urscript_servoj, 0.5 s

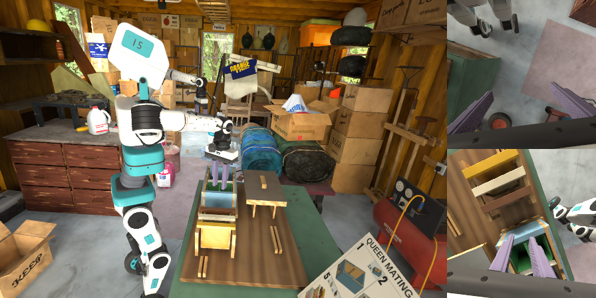R joints 27 120 -29 126 113 -77 -12, 283 -435 184, 0 1 -100, -51 86 1, 33. L joints 139 37 -126 100 -54 82 -131, 439 199 267, 0 0 -100, 0 100 0, 128. Torso joints 394. Base. Camera -101 -1201 689, 42 83 -37, 90 -44 5
servoj([0.4751, 2.0858, -0.5013, 2.1916, 1.9774, -1.3357, -0.2141]) # right
rq_move(189) # right
servoj([2.4201, 0.6388, -2.2045, 1.7509, -0.9350, 1.4319, -2.2930]) # left
rq_move(0) # left
set_torso([0.394])
set_base([0.000, 0.000, 0.0000])

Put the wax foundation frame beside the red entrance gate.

servoj([0.5362, 2.2150, -0.6993, 2.1458, 2.0237, -1.2420, -0.0563]) # right
servoj([2.4211, 0.6381, -2.2043, 1.7513, -0.9351, 1.4323, -2.2921]) # left
set_base([0.000, 0.000, -0.0003])
